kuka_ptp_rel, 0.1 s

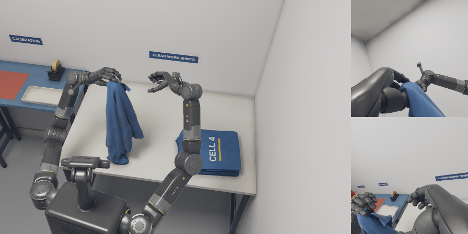R joints 114 21 -46 48 -74 78 -139, 594 -64 1343, -23 86 -46, 96 29 6, 63, tips 15 10 125, 21 88 126, 4 88 125, -12 87 121, -28 89 109. L joints 91 24 -25 63 134 -67 -45, 550 90 1322, 2 -94 -34, -1 34 -94, 0, tips 21 -65 114, 21 -85 129, 4 -42 122, -12 -69 122, -28 -72 109. Torso joints 217. Base. Camera -467 -479 2444, 63 17 -76, 31 -95 4

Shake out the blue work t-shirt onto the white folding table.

R: PTP_REL {A1 -0.92, A2 -0.71, A3 0.42, A4 -0.25, A5 1.01, A6 0.27, A7 -0.81}
R: GRIP(58.5)
R: SET_thumb({thumb_x 0.0, thumb_y 2.7, thumb_z 0.1})
R: SET_index({index_x 0.0, index_y -2.4, index_z 0.0})
R: SET_middle({middle_x 0.0, middle_y -1.8, middle_z 0.0})
R: SET_ring({ring_x 0.0, ring_y -2.6, ring_z 0.0})
R: SET_little({little_x 0.1, little_y -3.1, little_z 0.0})
L: PTP_REL {A1 -0.01, A2 -0.27, A3 0.05, A4 -0.24, A5 0.40, A6 -1.20, A7 -0.17}
